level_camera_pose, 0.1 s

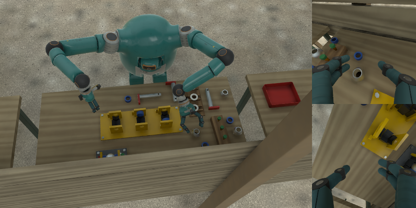R -335 1356 754, -1 100 0, 66 1 -75, 66, tips 0 -42 145, 12 41 147, -12 41 146. L 248 1423 650, 41 65 -64, -89 12 -44, 66, tips 0 42 145, 12 -41 147, -12 -42 147. Base. Camera 1558, 2 87 49, 100 -2 0
R416839438499600500566501425066t500500500i500500500m500500500 L562856413541565436411512456066t500500500i500500500m500500500 B500500500

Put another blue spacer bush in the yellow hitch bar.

L573864406548561436414516451066i500499500
